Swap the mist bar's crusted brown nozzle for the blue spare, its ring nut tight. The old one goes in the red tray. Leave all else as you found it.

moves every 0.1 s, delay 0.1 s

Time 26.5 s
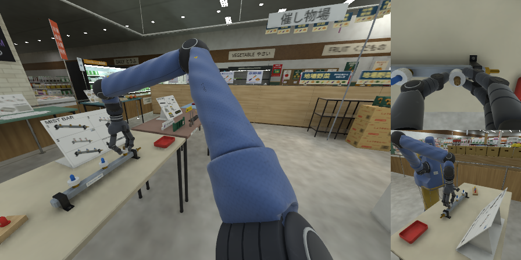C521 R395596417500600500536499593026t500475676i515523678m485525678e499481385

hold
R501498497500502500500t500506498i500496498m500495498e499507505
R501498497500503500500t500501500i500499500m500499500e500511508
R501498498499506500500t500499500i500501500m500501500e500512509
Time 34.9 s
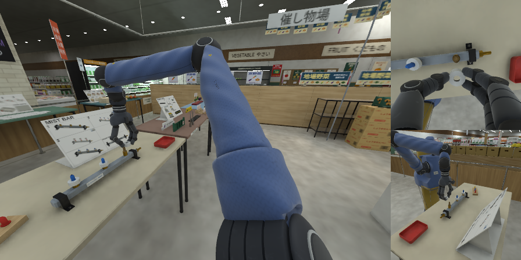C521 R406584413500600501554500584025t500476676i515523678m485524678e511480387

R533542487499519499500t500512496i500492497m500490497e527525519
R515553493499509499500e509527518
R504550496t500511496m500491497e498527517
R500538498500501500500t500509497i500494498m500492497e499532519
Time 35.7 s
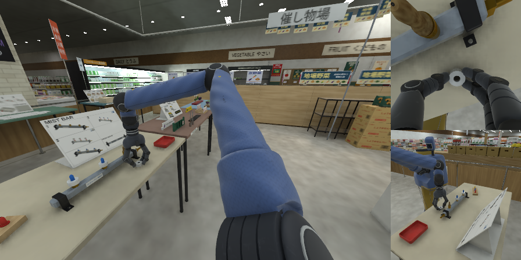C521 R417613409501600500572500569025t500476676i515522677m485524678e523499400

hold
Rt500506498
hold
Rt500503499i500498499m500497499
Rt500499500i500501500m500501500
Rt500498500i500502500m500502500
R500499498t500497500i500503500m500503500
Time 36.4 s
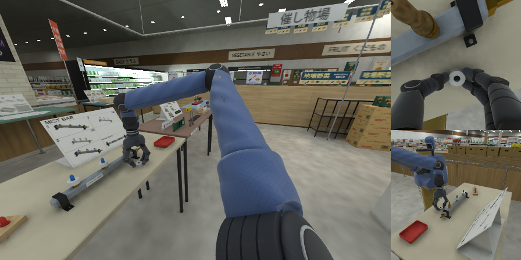C521 R417613409500600500572500569026t500475676i515523677m485525678e523499400

Rt500496500i500504500m500504500
Rt500490500i500509500m500509500
Rt500489500i500509500m500511500
Rt500490501m500510501
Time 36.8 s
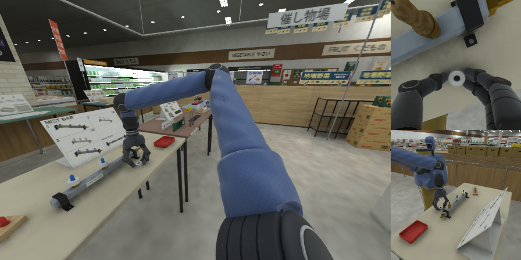C521 R417613409500600500572500569035t500471676i515528678m485529677e523499400

Ri500504501m500508501
Rt500499501i500503501
Rt500503500i500498500m500499500
R500498499t500509498i500494499m500493499
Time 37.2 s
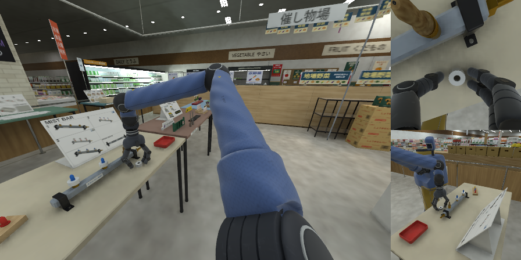C521 R417613409500600500572500569052t500462677i515535678m485538678e523499400

R500490499t500514497i500489498m500488498
R500479499501499500500t500499500i500501500m500498500
R494466498506494504500
R486456497513488509500
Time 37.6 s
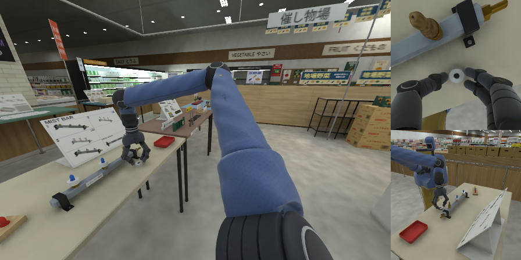C521 R417608409500600502571499571037t500470675i515529677m485531677e523497399

R480451496521482512500t500497501e521479488
R476450496526479514500e521484490
R476456496526481512500e517499499
R480465498522485509500e511504502
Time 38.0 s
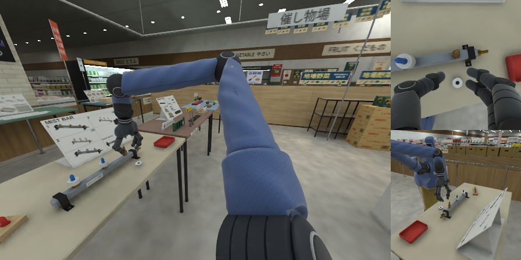C521 R407587409478593529551485585047t500464677i515533678m485534678e531489395

R485478500517489506500
R489488499513492504500
R493496499508495503500
R496500500504497502500
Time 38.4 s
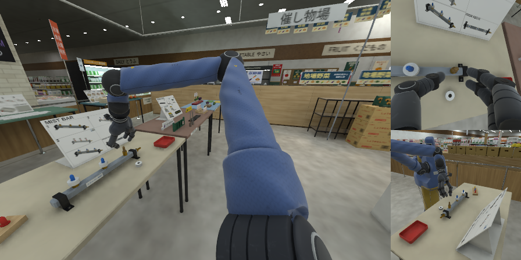C521 R401579409465582545539469587047t500464677i515534678m485534678e533489394

R499502500502499501500
hold
R500500498
hold
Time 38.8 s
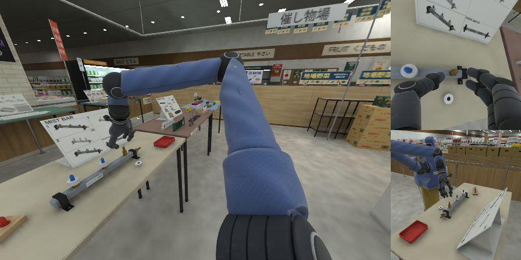C521 R400580410464581546538468586047t500464677i515534678m485534678e534489394

hold
R498503502t500502500i500499500m500499500
R496507505t500505500i500496500m500496500e498516510
R495512507t500505500e496524515
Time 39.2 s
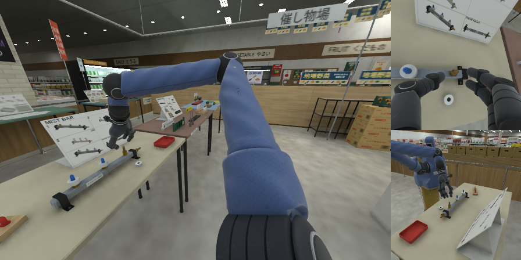C521 R399582411464581546538468586045t500465677i515533678m485533678e533490395

R494514508t500505500i500496500m500496500
R493513507t500505500i500496500m500496500
R494511506t500505500i500496500m500496500
R496509504t500505500i500496500m500496500
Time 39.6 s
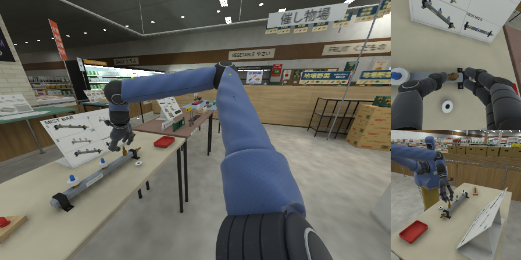C521 R396588414464581546538468586034t500472677i515528678m485528678e530497399

R497509503t500505500i500496500m500496500
R497507503t500505500i500496500m500496500
R497505503t500505500i500496500m500496500e499514507
R499502501t500505500i500496500m500496500
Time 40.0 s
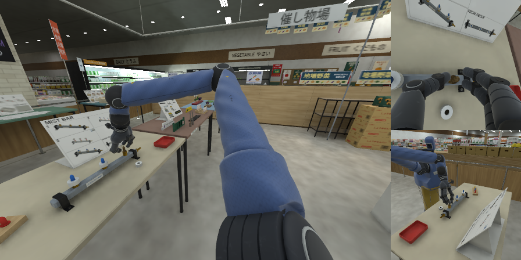C521 R395592416464581546538468586023t500478677i515524678m485524678e529499400

R500500499t500505500i500496500m500496500
Rt500505500i500496500m500496500
Rt500505500i500496500m500496500
Rt500505500i500496500m500496500
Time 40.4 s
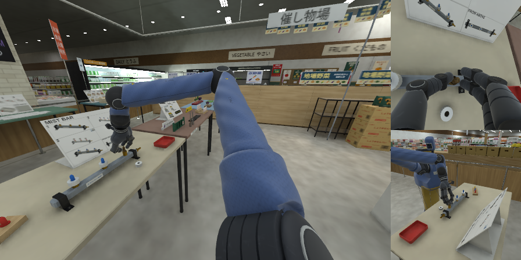C521 R395593417464581546538468586013t500484677i515519678m485519678e528501401

Rt500505500i500496500m500496500
Rt500505500i500496500m500496500
Rt500500499i500496500m500501500
R501496499t500499500i500496501m500501500e503508504
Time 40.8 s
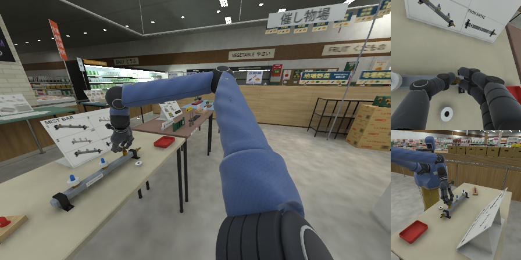C521 R395593417464581546538468586005t500488677i515515678m485517678e528501401

R501494499i500496501e503511505
R500492499i500495500
R500489498t500501500i500499500m500499500
R500486498t500505498i500497498m500496499
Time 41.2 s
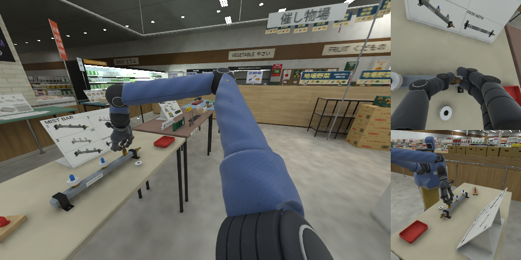C521 R395590417464581546538468587005t500487677i515510678m485518678e529503402

R500487498t500508497i500496498m500494498
R500491499t500509497i500495498m500493498
Rt500507497
Rm500492498
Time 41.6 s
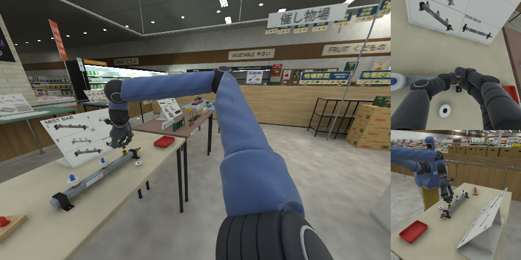C521 R395586417464581546538468586000t500490676i515506677m485518678e529501401

Ri500498499m500491497
R501498499
R506499507499502501500
R513500517498506503500
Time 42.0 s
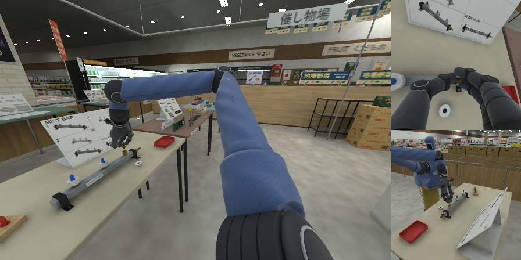C521 R395586417464581546539468586000t500490676i515505676m485518678e530501401

R521501529497510504500e523514506
R527501538497513505500e527516506
R531500543497514506500e530521507
R533501545497515506500e531522506
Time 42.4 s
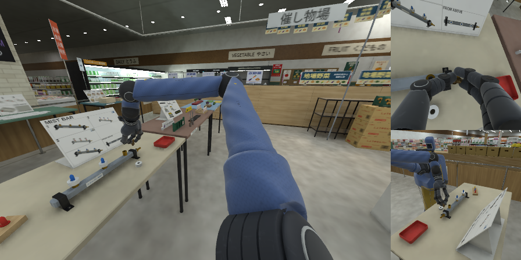C521 R405588431466581548554475581000t500490676i515505676m485518678e538506403

R534502547497516506500e529522505
R534502547497516506500e527521504
R534501547497516506500e526521504
R534501547498516507500e524521503
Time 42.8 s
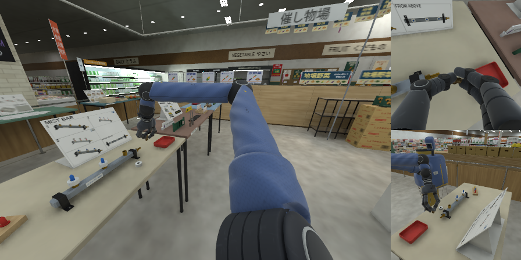C521 R419589452470581551573485567000t500490676i515505676m485518678e551515405

R533502546498515507500e522520502
R532502544498515506500e520518501
R526501536499513505500
R520502527500510505500
